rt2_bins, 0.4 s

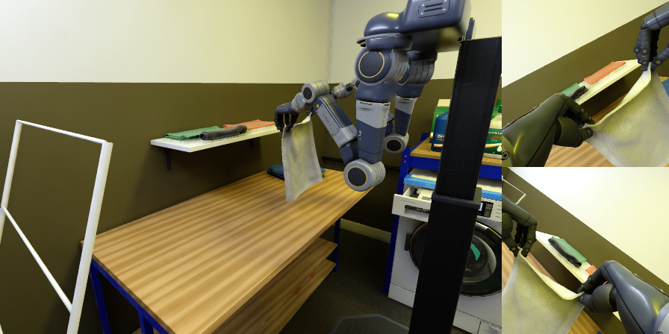R 453 -106 1248, 43 23 -87, 81 32 49, 0, tips 15 42 124, 22 51 126, 4 51 126, -13 47 122, -27 49 109. L 450 87 1209, 34 -29 -90, -90 17 -39, 0, tips 14 -40 125, 26 -50 125, 5 -50 126, -12 -47 122, -28 -49 109. Base. Camera -140 989 1354, 63 -72 -28, -76 -65 -3

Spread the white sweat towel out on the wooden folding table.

0 128 128 128 128 128 128 254 128 128 128 128 128 128 128 128 128 128 128 128 128 128 128 128 128 128 128 128 128 255 128 128 128 128 128 128 128 128 128 128 128 128 128 128 128 128 128 128
